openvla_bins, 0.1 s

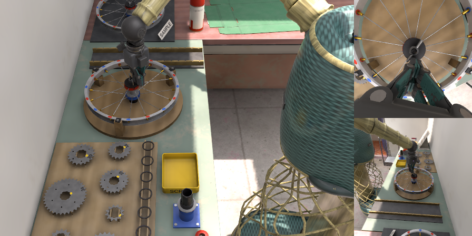R -149 -149 1517, 0 69 72, 78 -45 44, 0. Base. Camera 1130, 0 -70 -72

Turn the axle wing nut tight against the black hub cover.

121 131 126 127 123 122 0 128 128 128
